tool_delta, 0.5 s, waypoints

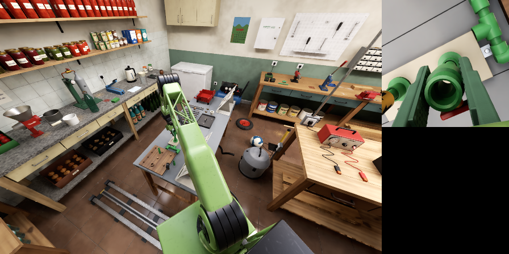R -157 927 910, 28 93 -22, -62 0 -79, 34. Base. Camera 1041, 0 67 74, 100 0 0

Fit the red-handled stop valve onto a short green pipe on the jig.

R496500511499501499466 B500500500
